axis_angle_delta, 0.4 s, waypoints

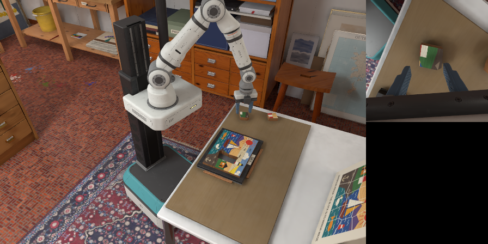R 359 304 71, 0 -1 -100, 60 80 -1, 57. Base. Camera 1089 -761 1078, -58 50 -65, 68 73 -4

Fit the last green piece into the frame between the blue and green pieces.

position: -0.3 1.2 -0.2; rotation: 0.13 0.04 -0.99 5.3
base: 0.0 0.0 0.0
